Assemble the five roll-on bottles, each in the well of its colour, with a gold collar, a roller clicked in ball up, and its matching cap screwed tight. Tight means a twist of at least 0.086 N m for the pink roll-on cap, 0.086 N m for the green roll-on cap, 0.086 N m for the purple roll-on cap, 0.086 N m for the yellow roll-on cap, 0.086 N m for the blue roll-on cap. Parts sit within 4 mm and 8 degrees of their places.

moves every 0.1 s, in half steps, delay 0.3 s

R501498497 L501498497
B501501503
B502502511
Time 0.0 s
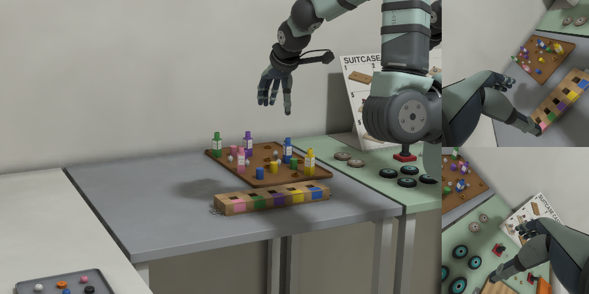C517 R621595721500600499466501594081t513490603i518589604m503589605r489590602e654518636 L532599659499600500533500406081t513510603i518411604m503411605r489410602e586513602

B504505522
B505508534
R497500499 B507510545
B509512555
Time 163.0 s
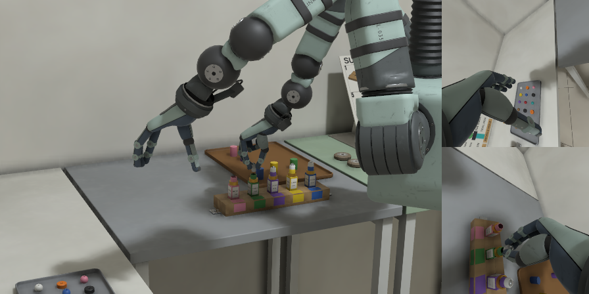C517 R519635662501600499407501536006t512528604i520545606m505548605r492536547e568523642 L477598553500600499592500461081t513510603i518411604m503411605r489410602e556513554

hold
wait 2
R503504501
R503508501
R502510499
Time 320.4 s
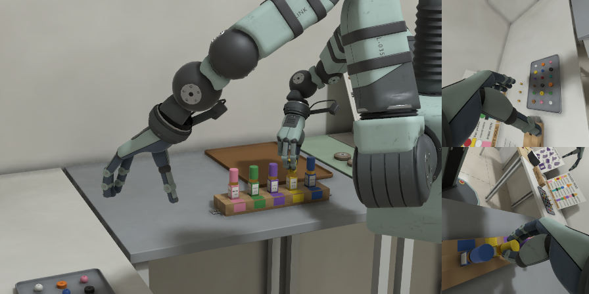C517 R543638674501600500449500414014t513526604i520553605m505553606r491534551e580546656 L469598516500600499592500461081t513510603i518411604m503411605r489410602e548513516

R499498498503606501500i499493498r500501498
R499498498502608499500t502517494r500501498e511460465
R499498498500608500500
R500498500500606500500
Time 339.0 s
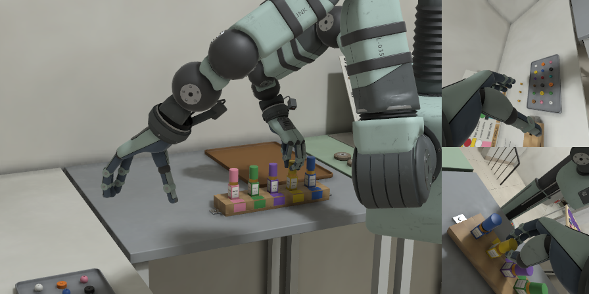C517 R542639673500600500554500416010t508529603i522552605m505550604r491536547e563553652 L469598516500600499592500461081t513510603i518411604m503411605r489410602e548513516

R502498499i500500499m500503500
R502498499t501499499i500501499
R504494499t501497500i500503500m500504501
R504484499t503493500i500506500m500506501r500499503
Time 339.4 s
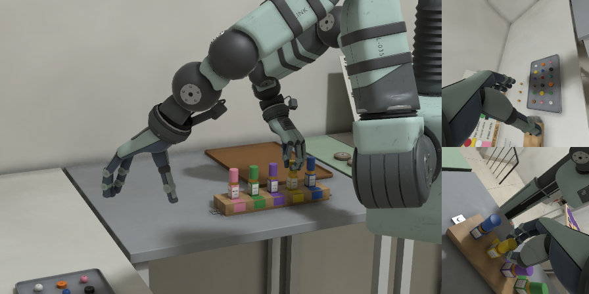C517 R542639673500600500553500415012t507527603i522554606m505550604r491536547e563553652 L469598516500600499592500461081t513510603i518411604m503411605r489410602e548513516

R504472499t505492501i499505500r500499504
R504468499500498500500t504495501i499502500m500504500r500499504
R506470500500492500500t503499501i498500500m500502500r500499505
R514476504500482500500r500499504
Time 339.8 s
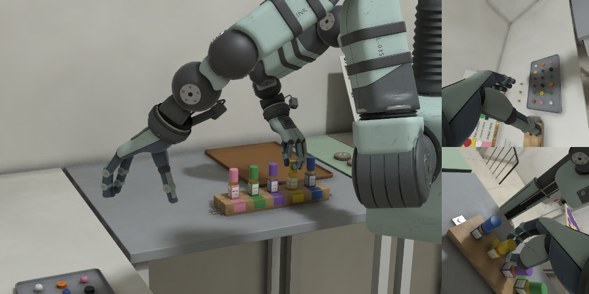C517 R543638673500600500553500415018t508524603i522556605m505554605r491536547e564552652 L469598516500600499592500461081t513510603i518411604m503411605r489410602e548513516

R521482506500474500500r500499504
R526486508500468500500
R531490511502466499500
R531494511502464499500
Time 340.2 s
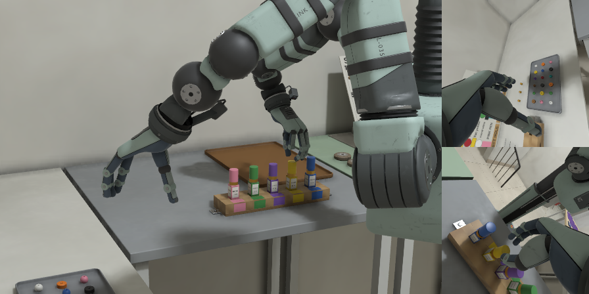C517 R544632674500600500558500419026t512520604i520559605m505558605r491534553e562548648 L469598516500600499592500461081t513510603i518411604m503411605r489410602e548513516

R529498511500464500500
R527502510500468500500e488486479
R522504507500474500500
R514504504500482500500
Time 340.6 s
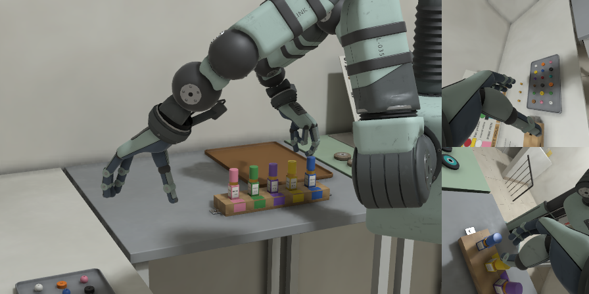C517 R550630677500600501576501435026t512520604i520559605m505558605r491534555e561544644 L469598516500600499592500461081t513510603i518411604m503411605r489410602e548513516

R509506501500486500500
R506504500502470499500
R502500499502448499500
R501498497500420500500
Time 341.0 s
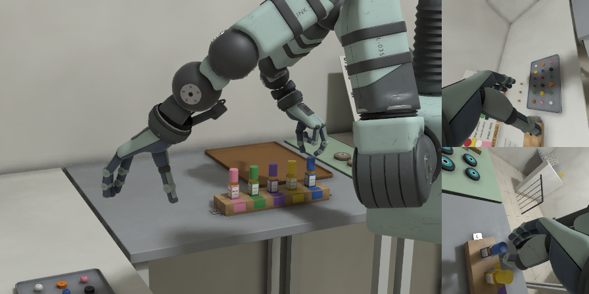C517 R554631679500600500587500451026t512520604i520559605m505558605r491534555e559541640 L469598516500600499592500461081t513510603i518411604m503411605r489410602e548513516

R501498496500400500500
R501496497502390499500
R501496497502390499500
R502498499500388500500
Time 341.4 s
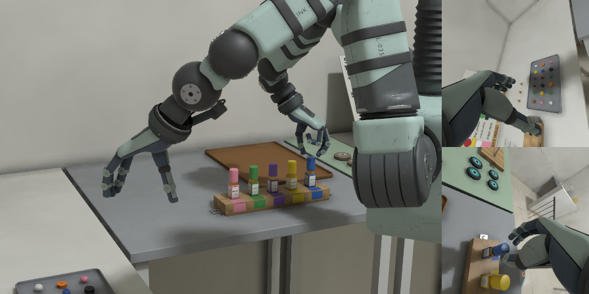C517 R555632679500600500599500485026t512520604i520559605m505558605r491534555e556539633 L469598516500600499592500461081t513510603i518411604m503411605r489410602e548513516

R502498499500388500500
R502498499500390500500
R500498500501388502500
R500500500501390502500
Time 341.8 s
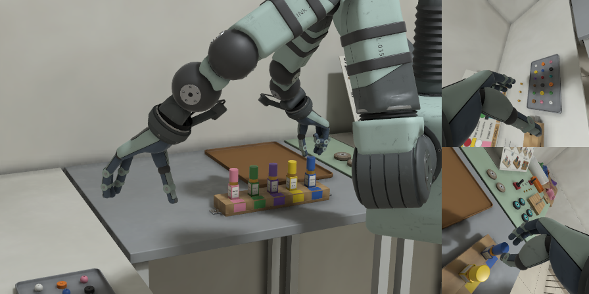C517 R555632679500600499579500562026t512520604i520559605m505558605r491534555e555531620 L469598515500600499592500461081t513510603i518411604m503411605r489410602e548513516

R503500501500392500500e563476538
R503500501500396500500e551488538
R501498502503400501500e540498543
R500498500503402501500e533510554
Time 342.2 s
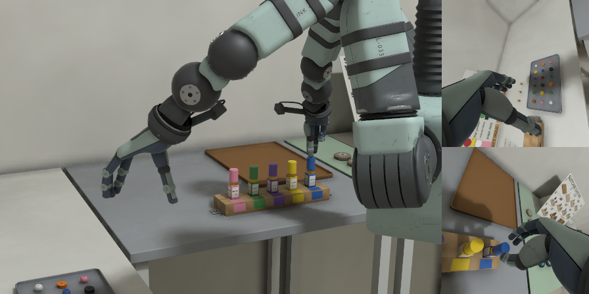C517 R555632678500600499510501599026t512520604i520559605m505558605r491534555e565524619 L469598515500600499592500461081t513510603i518411604m503411605r489410602e548513516

R500498500500400500500e528520562
R503498501500394500500
R503498501500390500500e553530575
R504500499500388500500
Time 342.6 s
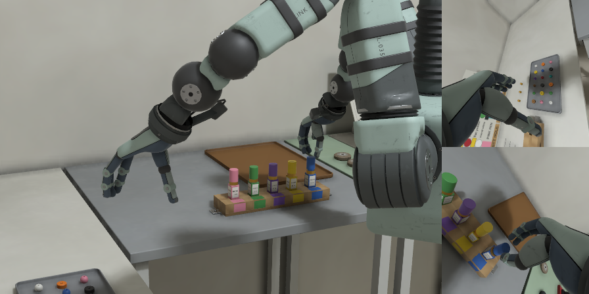C517 R554632678500600499442501581026t512520604i520559605m505558605r491534555e574522628 L469598516500600499592500461081t513510603i518411604m503411605r489410602e548513516

R504500499500386500500
R501500497500388500500
R501500497500388500500
R501498497500388500500
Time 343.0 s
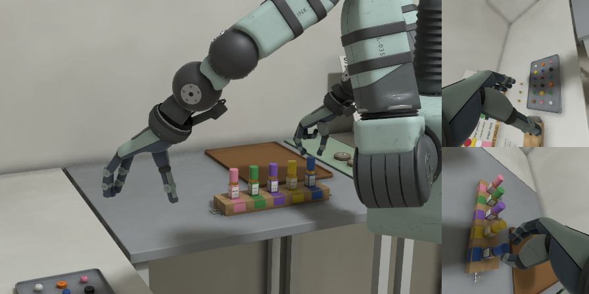C517 R554632679501600500401501516026t512520604i520559605m505558605r491534555e583528642 L469598516500600499592500461081t513510603i518411604m503411605r489410602e548513516

R501498497499388498500
R501498497499388498500
R501500497500388500500e482548523
R503498497502390499500
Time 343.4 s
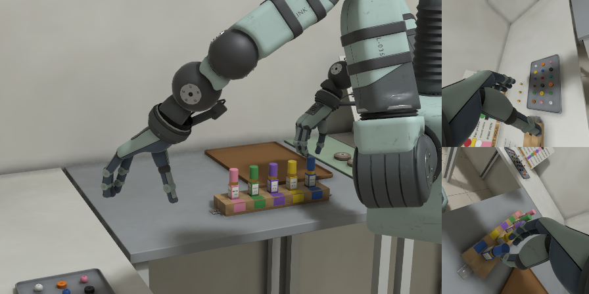C517 R554632679500600500421500439026t512520604i520559605m505558605r491534555e584538652 L469598516500600499592500461081t513510603i518411604m503411605r489410602e548513516

R502496495502390499500e453526497
R501498496499398498500e441516482
R499498496499418498500
R501498496500444500500e449502473
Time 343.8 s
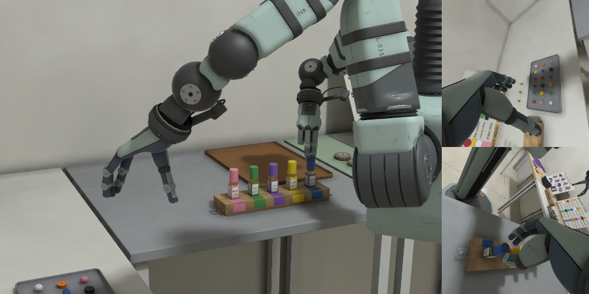C517 R555632679500600501490501401026t512520604i520559605m505558605r491534555e579548657 L469598516500600499592500461081t513510603i518411604m503411605r489410602e548513516

R503498497500474500500
R503498497
R503498497500500500500
hold
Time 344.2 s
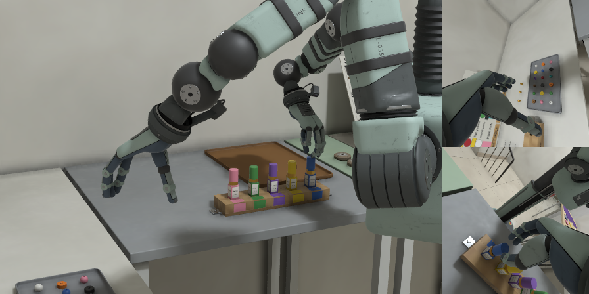C517 R554632679500600500549500413026t512520604i520559605m505558605r491534555e567550653 L469598516500600499592500461081t513510603i518411604m503411605r489410602e548513516

R501506497
R502518499502498499500
R504524501502496499500
R504524499
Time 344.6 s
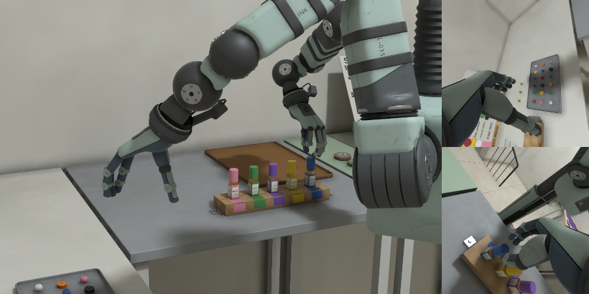C517 R555632679500600500552500415026t512520604i520559605m505558605r491534555e566550652 L469598516500600499592500461081t513510603i518411604m503411605r489410602e548513516

R501518497t500503500i500498500m500498500
R501508497501502502500t500505500i500496500m500496500
R501500497501504502500
Rt500504500i500496500m500496500
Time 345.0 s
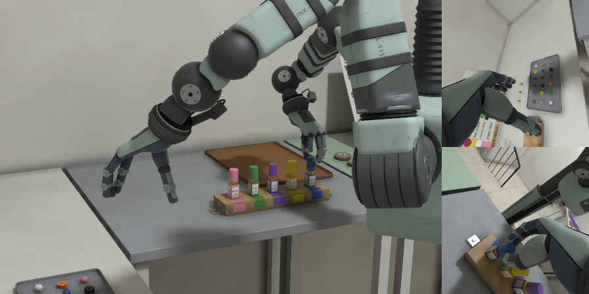C517 R555636679500600501553500415026t512520604i520559605m505558605r491534555e563553652 L469598516500600499592500461081t513510603i518411604m503411605r489410602e548513516

Rt500502500i500496500m500496500
Rt500499500i500496500m500501500
R501498497500512500500t500501500i500500501m501500500
R503498497500534500500t501508498i500499500m500497499
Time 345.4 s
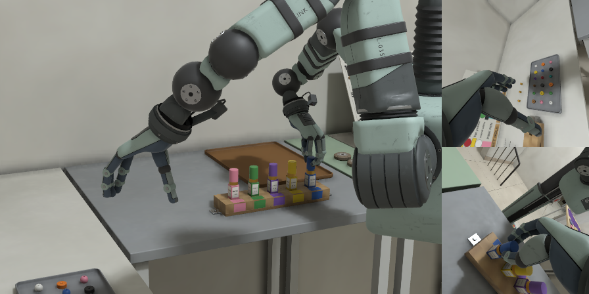C517 R555638679500600501552501414018t512524605i520555605m505555605r491534555e563554652 L469598516500600499592500461081t513510603i518411604m503411605r489410602e548513516

R503498497500560500500t502515496i499496499m500494498r500500498
R503500497500586500500t501513497i499495498
R503500497500602500500t501512497i499494498m500492498r500500497
R502498495500608500500
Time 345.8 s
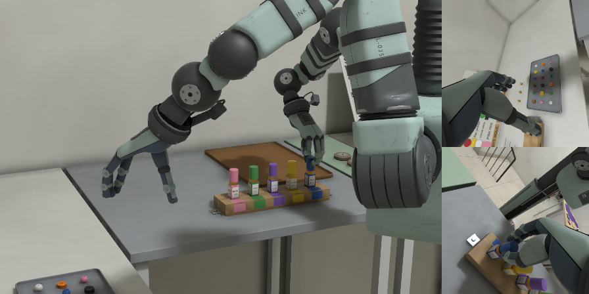C517 R555638679500600501542501409017t512524605i520553606m506555605r491534555e567553654 L469598516500600499592500461081t513510603i518411604m503411605r489410602e548513516

R501498496501608502500t502513496i499494498m499492497r500500498
R501498496501608502500t502515495i499494498m499491496r500500498
R501498497500608500500t503517494i499493497r500500498
R499498498500608500500m500491496r500500498e544454474
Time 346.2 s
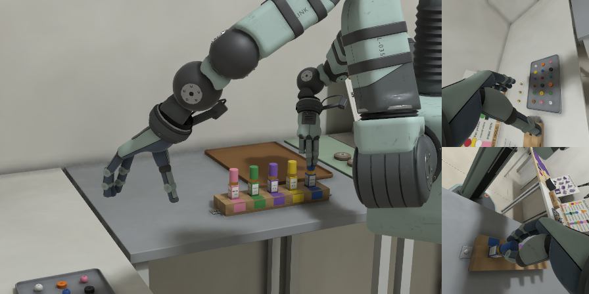C517 R555638679501600500475501403014t512526604i520552605m506554606r491534552e581548658 L469598516500600499592500461081t513510603i518411604m503411605r489410602e548513516

R499498498501608502500r500501498
R501498497503606501500t502516494i499493498r500501498e500456464
R501498497502606499500
R499498498500606500500e452464453
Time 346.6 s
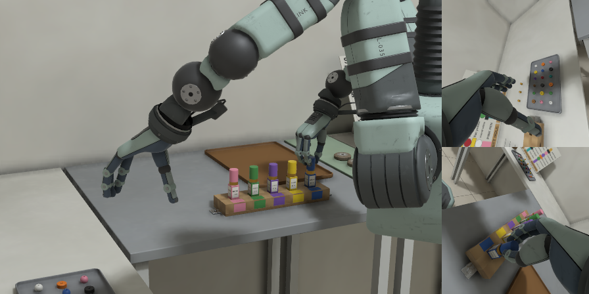C517 R555638679501600499413501450013t513527604i520552605m505553605r491534550e592538654 L469598516500600499592500461081t513510603i518411604m503411605r489410602e548513516

R497498499501606502500t501516495r500501499e433472447
R500498500503604501500
R500498500503598501500
R500496500500592500500
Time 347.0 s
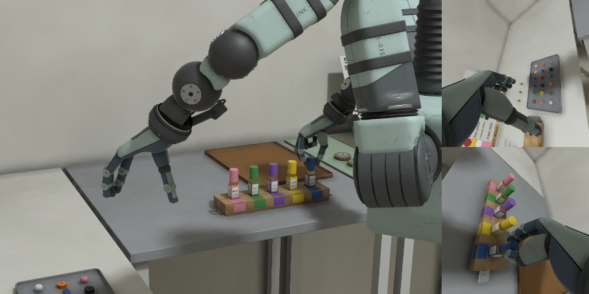C517 R555638678501600499403501526013t513527604i520552605m505553605r491535548e589530646 L469598516500600499592500461081t513510603i518411604m503411605r489410602e548513516

R497498499500590500500
R497498499501590502500e421510428
R499498498501592502500e445512445
R503498501501598502500
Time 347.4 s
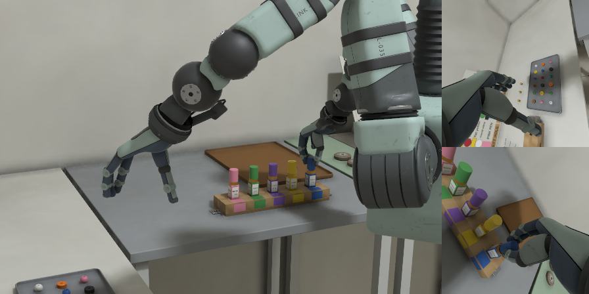C517 R555638679501600499444501583013t512527604i520551605m505553605r491536547e571526632 L469598516500600499592500461081t513510603i518411604m503411605r489410602e548513516

R503498501500604500500
R500498500500608500500
R500498500501610502500
R503500501503610501500
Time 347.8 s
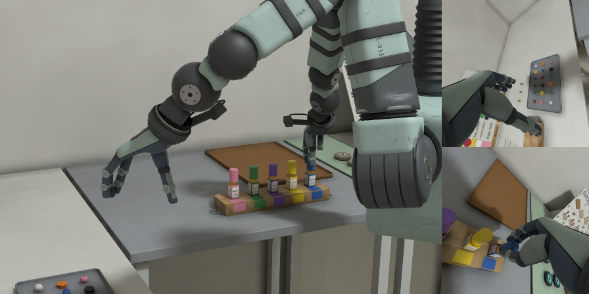C517 R555638679500600499507501600013t512527604i520551605m505553605r491536547e556529619 L469598515500600499592500461081t513510603i518411604m503411605r489410602e548513516

R504500501500610500500
R504500501498608501500
R504500499498608501500
R506500498500608500500
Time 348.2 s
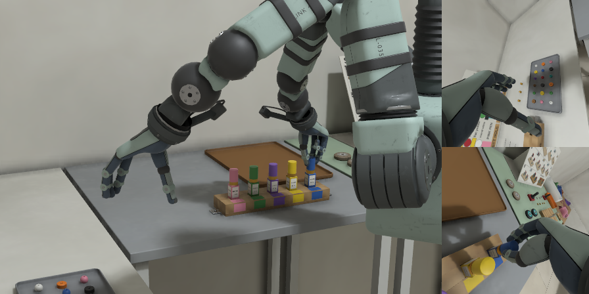C517 R554638679499600500576501565013t512527604i520551605m505553605r491536547e550535618 L469598515500600499592500461081t513510603i518411604m503411605r489410602e548513516

R506498498500610500500
R504498499498608501500
R503500497498606501500
R503500497500598500500
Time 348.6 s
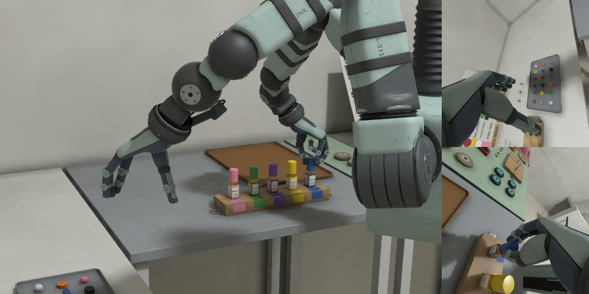C517 R554638679499600501600501492013t512527604i520551605m505553605r491536547e553541632 L469598516500600499592500461081t513510603i518411604m503411605r489410602e548513516

R503498497500580500500
R503498497500556500500
R503498497500526500500
R501498496
